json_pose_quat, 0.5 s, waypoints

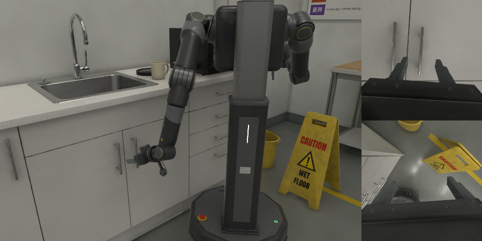R 589 -311 866, 13 -9 -99, -5 -100 8, 110. L -181 491 653, 50 75 -43, -83 55 1, 60. Camera -1280 169 1246, 93 10 -35, 10 -100 -1
{"right": {"position": [0.589, -0.311, 0.866], "rotation": [0.043, 0.997, -0.022, 0.066], "gripper": 0.110}, "left": {"position": [-0.181, 0.491, 0.653], "rotation": [0.469, -0.399, 0.746, 0.255], "gripper": 0.060}}

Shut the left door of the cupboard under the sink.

{"done": true}
